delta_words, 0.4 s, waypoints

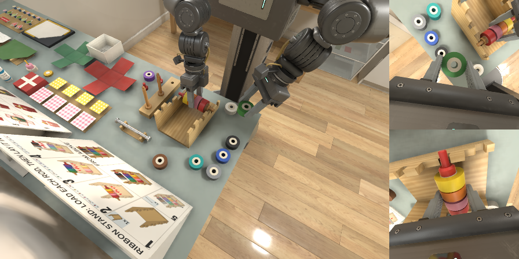R 22 553 479, 6 97 -23, 53 17 83, 48. L 173 454 372, -44 89 -8, -16 0 99, 47. Camera 1437, 3 84 53, 100 -3 0

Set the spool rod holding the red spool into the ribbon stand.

R down 16 close 9 L right 0 close 9
